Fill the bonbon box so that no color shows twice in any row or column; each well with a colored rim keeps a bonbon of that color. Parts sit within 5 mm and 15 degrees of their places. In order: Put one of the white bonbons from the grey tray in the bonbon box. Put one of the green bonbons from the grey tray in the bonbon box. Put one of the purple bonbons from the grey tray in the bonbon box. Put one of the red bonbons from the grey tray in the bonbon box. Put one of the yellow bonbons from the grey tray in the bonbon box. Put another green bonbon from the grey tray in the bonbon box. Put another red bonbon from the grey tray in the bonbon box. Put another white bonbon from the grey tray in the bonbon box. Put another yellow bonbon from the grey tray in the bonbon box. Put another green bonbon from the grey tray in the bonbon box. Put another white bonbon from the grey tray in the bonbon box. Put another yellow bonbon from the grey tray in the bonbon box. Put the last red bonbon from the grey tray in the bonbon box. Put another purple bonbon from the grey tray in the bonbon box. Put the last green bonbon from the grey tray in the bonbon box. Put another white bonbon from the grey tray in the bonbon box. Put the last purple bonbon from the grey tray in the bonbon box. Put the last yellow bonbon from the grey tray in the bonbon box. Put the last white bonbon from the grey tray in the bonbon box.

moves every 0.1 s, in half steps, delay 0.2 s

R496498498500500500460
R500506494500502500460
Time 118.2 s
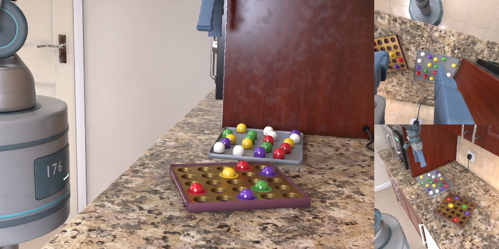C514 R518524577501600500527500596090e434424545

R505520486500508500460
R512542477500514500460
R516560469500518500466
R521574463500522500500
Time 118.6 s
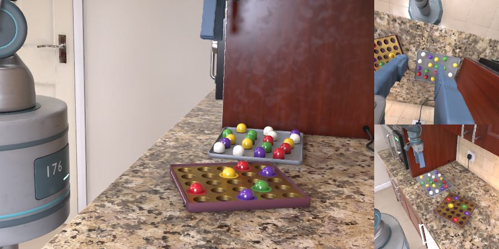C514 R519527575501600500531500595050e435425545

R521584458500526500500
R523588456500528498500
R526588454500528498500
R526588454500526500500
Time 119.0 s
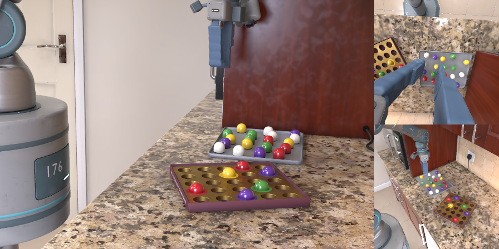C514 R524544567500600500547500588027e444429545

R525588456498526500500
R523580460498524498500
R519568465500522498500
R514550473500516498500
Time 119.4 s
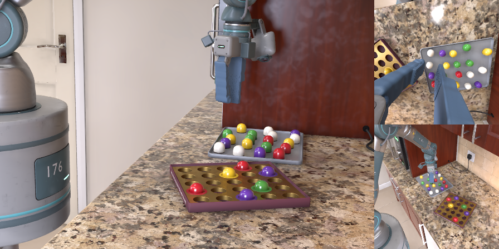C514 R530564558499600500563501578027e457436544

R510536479
R505520488
R500506494
hold
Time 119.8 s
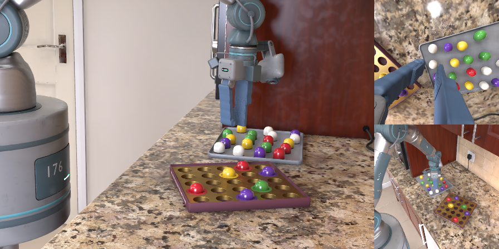C514 R533575553500600500570500571027e465442543

hold
hold
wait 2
R494496500
R494494498
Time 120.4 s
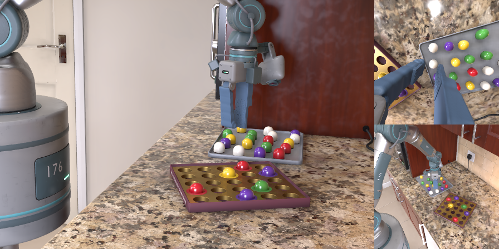C514 R533575552500600500570500572027e466443542

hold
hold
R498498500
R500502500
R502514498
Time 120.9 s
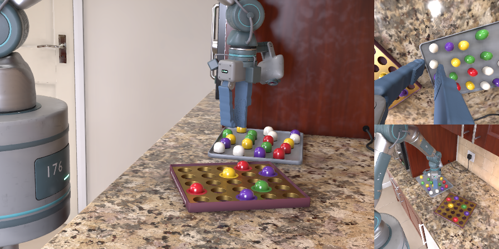C514 R533575552500600500570500572027e466443542

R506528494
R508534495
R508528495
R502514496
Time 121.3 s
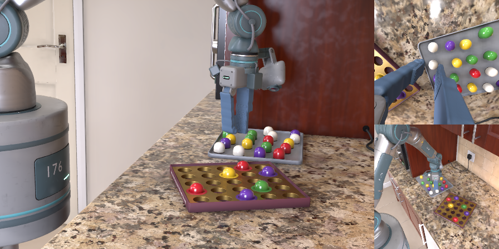C514 R534579552500600500570500572027e468445542

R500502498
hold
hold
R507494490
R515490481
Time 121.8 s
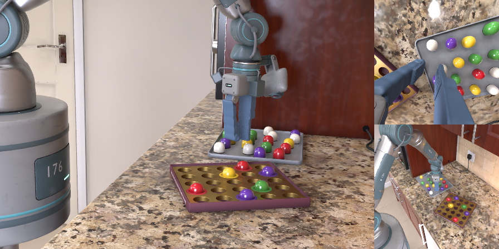C514 R535582552500600500570500572027e471448543

R524488470
R529486468
R526486472
R520488479
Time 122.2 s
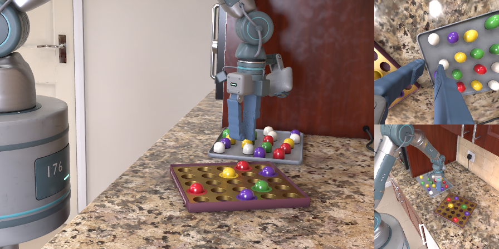C514 R538581548500600500570500572027e472448541

R509492489
hold
hold
hold
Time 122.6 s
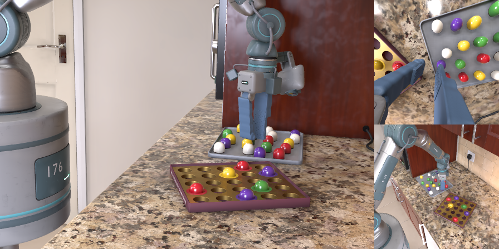C514 R543579544500600500570500572027e473450538

R495502512
R492506527
R491508541
R490508547
R491508541
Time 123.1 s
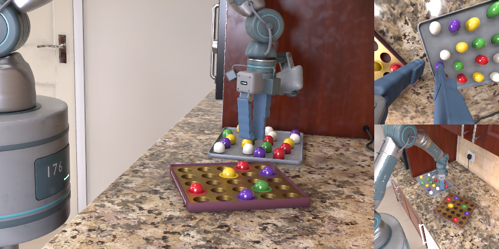C514 R543580546500600500570500572027e473450540

R492506529
R495500514
R496498504
hold
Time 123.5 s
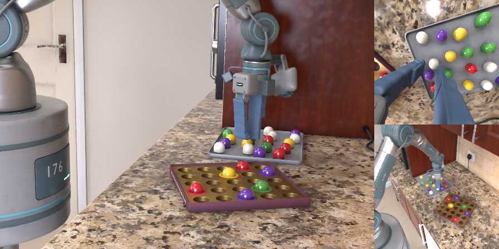C514 R541582555500600500570500572027e474451545

hold
R502510500
R504522500
R502528500
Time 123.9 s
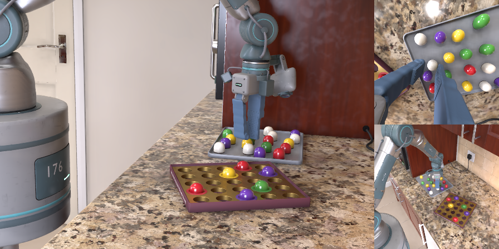C514 R541583556500600500570500572027e474451545

R498524498
R496514498
R494506498
R496502498
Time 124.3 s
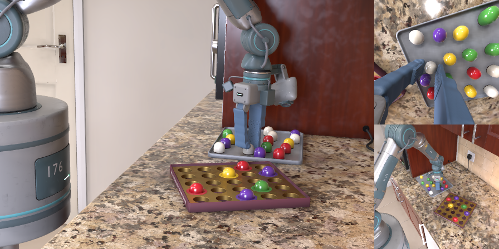C514 R542589556500600500570500572027e477455545

hold
hold
R496496498500500500497
hold
hold
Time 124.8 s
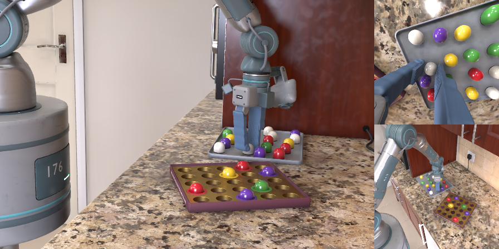C514 R542590556500600500570500572027e477455545

R498498500
hold
hold
hold
hold
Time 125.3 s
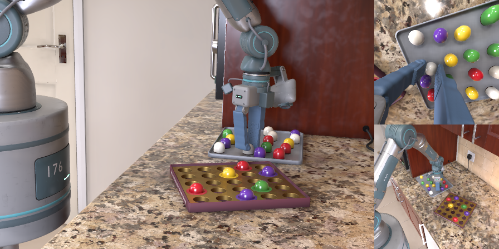C514 R542590556500600500570500572024e477455545

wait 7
R498478498
R496456496
R491432483500502500500
R487424467
R475436436500502500500
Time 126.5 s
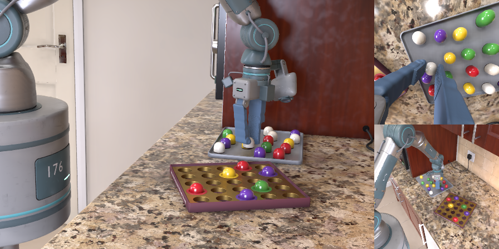C514 R541584555500600500570500572024e475453545

R465458409500504500500
R460478395
R458490392500504500500
R458496390
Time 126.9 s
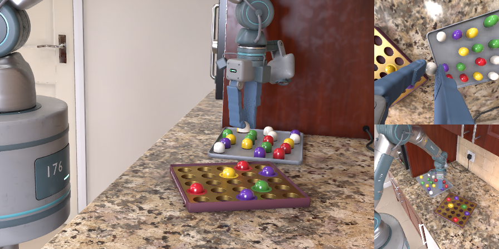C514 R536572540500600500572500570024e467443538

R458496390500502500500
R458496390500502500500
R458498390498504502500
R458498390498504502500
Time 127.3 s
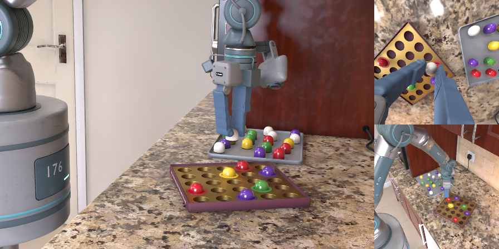C514 R527572517501600501573499569024e462439526

R458498392498504500500
R458500392
R460502395498502500500
R465506405
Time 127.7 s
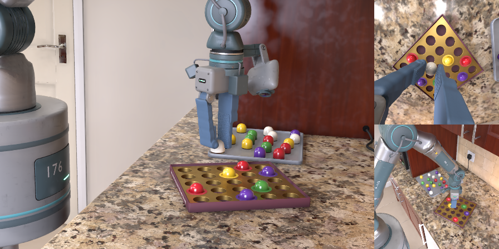C514 R518572494500600501575499566024e457437515

R470510421498502502500
R480518448
R488522473498502500500
R495514492
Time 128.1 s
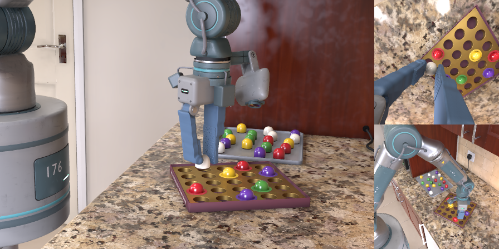C514 R511574475500600501576500565024e455438505

hold
hold
R500498502
hold
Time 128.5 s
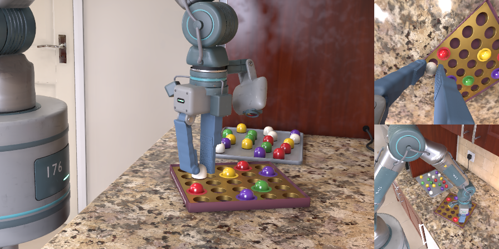C514 R510577473500600500576500565024e456439502

R500504500
R500514498
R500522498
R500524498
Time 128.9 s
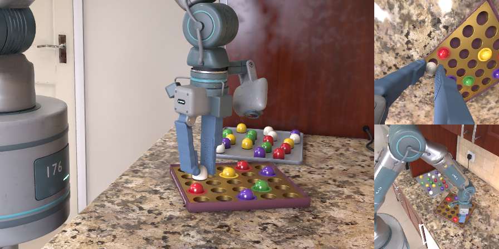C514 R511579473500600500576500565024e457440501

R500518500
hold
hold
hold
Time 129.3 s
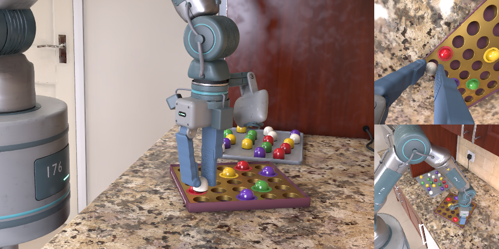C514 R511583472500600500576500565024e459443500

hold
hold
R500498502
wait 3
R500508504
R502520504
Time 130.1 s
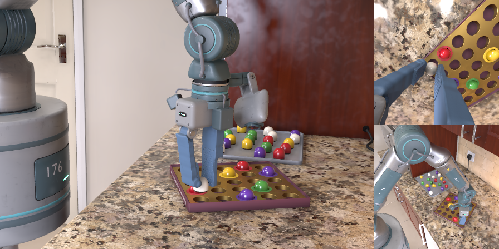C514 R511583472500600500576500565024e459443500

R502524504
R500520502
R498512502
R496506502500500500506
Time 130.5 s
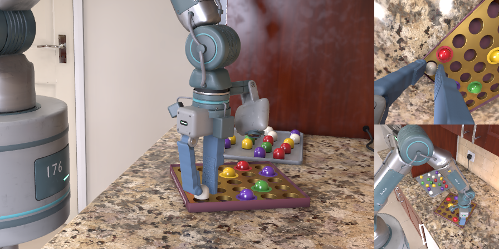C514 R512587473500600500576500565024e461445499

R498502502
hold
hold
hold
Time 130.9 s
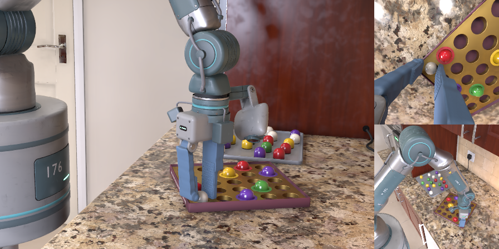C514 R511589473500600500576500565030e462446499

hold
R498478502
R500458506500496500500
R508444525500486500500
R518444550500474500500
R528458576500466500500
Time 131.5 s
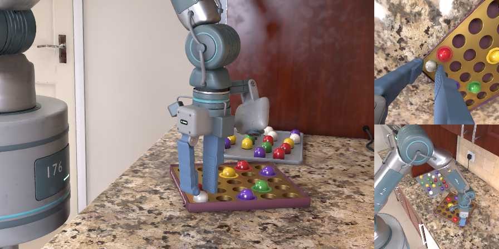C514 R512585473500600500575500566030e460444500

R535476593500464500496
R538488601500462500500
R540494601502462500500
R538498601502462500500
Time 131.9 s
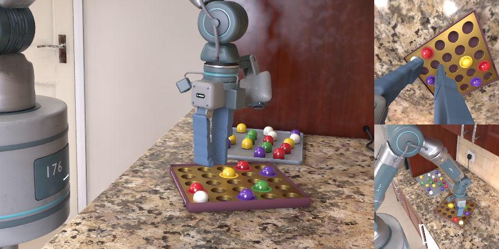C514 R518576487500600500559500581030e459439510

R538498601502462500500
R538498601502462498500
R538498599502464498500
R538498599502464500500
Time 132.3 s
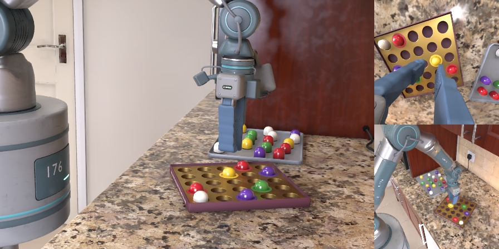C514 R527576509499600499534501594026e463441521

R538498599502462500500
R538498599502462498500
R536498599502462498500
R539500597502462498500
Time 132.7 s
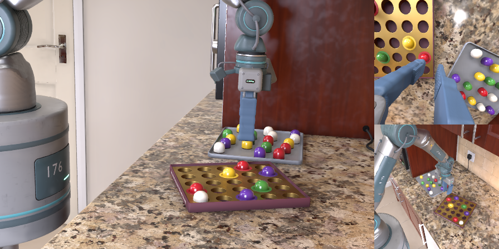C514 R536576530499600500506500600026e468444531

R537504595502464500500
R534512585502468500500
R527518570502472500500
R517524543502482498500
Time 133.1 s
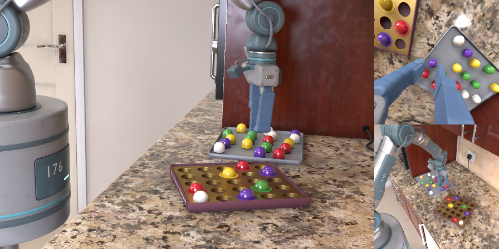C514 R544576551500600500479500598026e473449542

R506526521500492498500
R500516506
R498504500
hold
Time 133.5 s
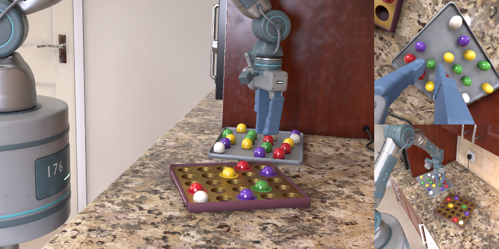C514 R549582562500600500465500594026e477456548

hold
hold
hold
hold
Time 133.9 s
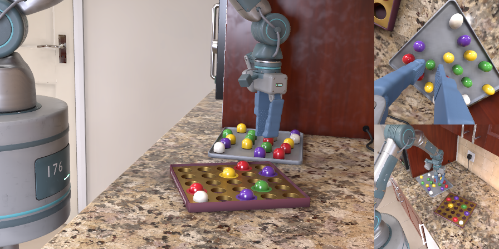C514 R549583562500600500465500594026e477456548

R496496496
hold
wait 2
R500510498
R504522498
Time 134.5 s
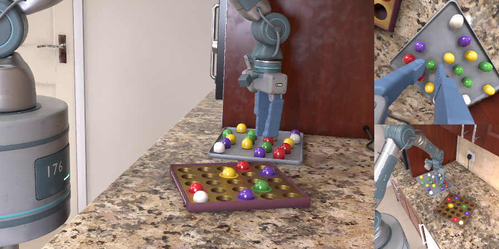C514 R549582562500600500465500594026e477456548

R502526498
R500522498
R496514498
R498506496
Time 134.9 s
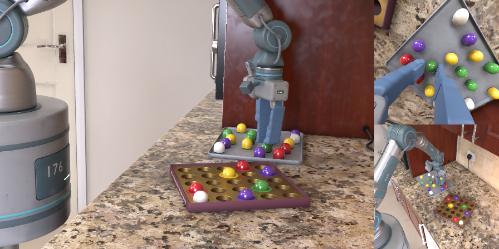C514 R550587562500600500465500594026e479459548

R498502496
hold
hold
R496496500500500500497
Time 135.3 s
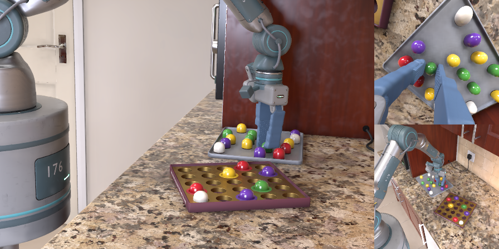C514 R550589561500600500465500594026e480460548

hold
R498498500
hold
hold
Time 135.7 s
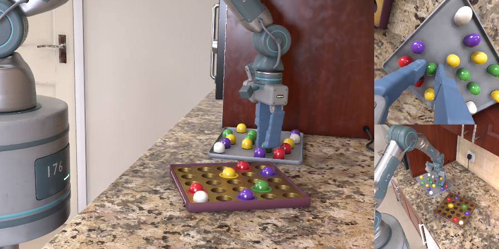C514 R550589562500600500465500594024e480460548

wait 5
R496478498
R494458496
R483442481
R469438463
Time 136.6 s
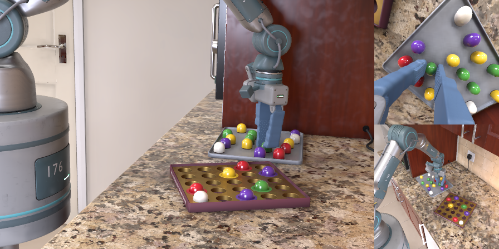C514 R550588562500600500465500594024e480460548

R450452440
R436472421
R427488412
R425494412
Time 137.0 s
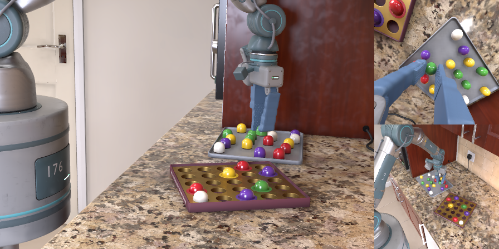C514 R544577555500600500465500594024e472449544

R425498412500500500500
R427498412
R427498412
R427498412
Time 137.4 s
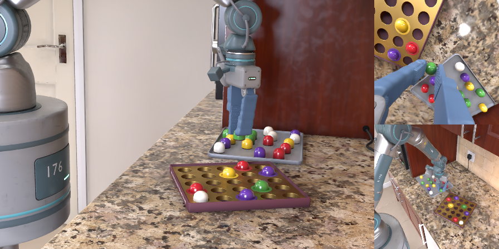C514 R528576536501600500465500594024e464440534

R427500412
R428504414
R438512425
R450520440
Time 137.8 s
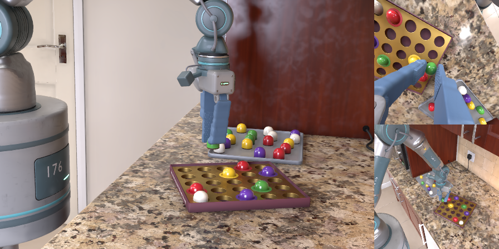C514 R513576518501600500465500594024e456435525

R469528463
R485528483
R494518496
hold
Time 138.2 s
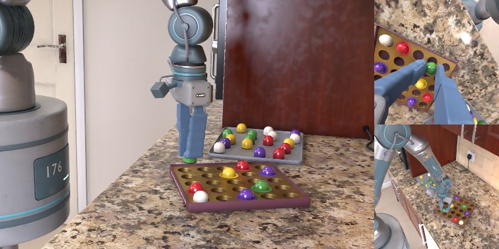C514 R502580505501600500465500594024e454434517

R496498502500500500500
hold
hold
R500498500
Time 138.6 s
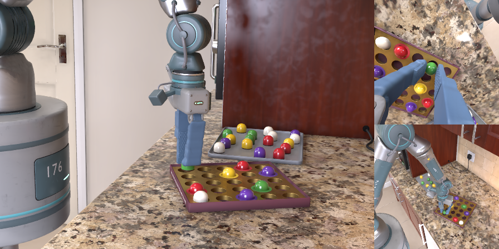C514 R502583504500600500465500594024e456436517

hold
R500498502
R500498502
hold
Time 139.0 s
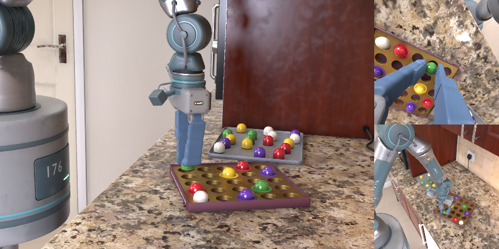C514 R502583504500600500465500594024e456436517

hold
R500508502
R502518504
R502522504
R500520502
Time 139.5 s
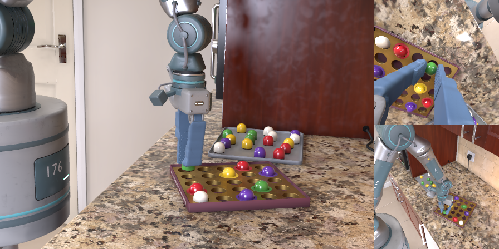C514 R502584504500600500465500594024e457436517

R498514500
R500506500500500500505
hold
hold
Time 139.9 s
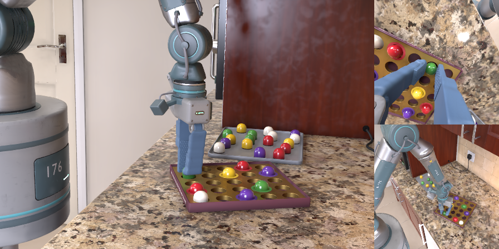C514 R502588505500600500465500594024e460439516

R498500500
hold
hold
hold
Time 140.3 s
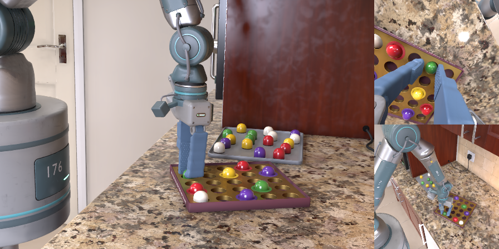C514 R503589505500600500465500594029e461439516

hold
hold
hold
R496498502
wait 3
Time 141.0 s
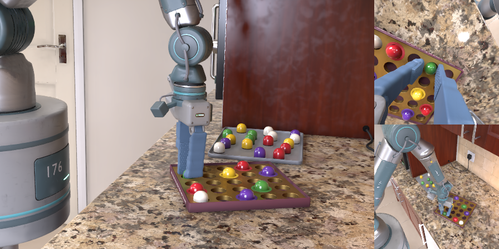C514 R502589505500600500465500594029e461439516

R498480500
R502460502
R513446517
R529444536
R550456558
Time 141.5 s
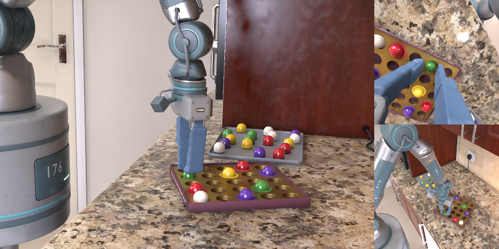C514 R503585505500600500465500594029e458437517

R565472573500500500497
R570488580
R570494582
R570498582
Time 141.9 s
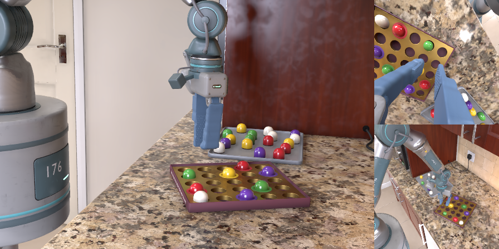C514 R512576516500600500465500594028e456435524

R570498582
R570502580
R568506577
R559514567
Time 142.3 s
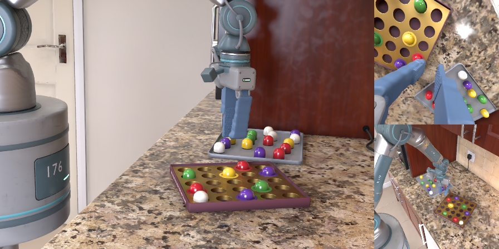C514 R528576533499600500465500594026e464441533

R546520554
R528524532
R511526513
R502516502
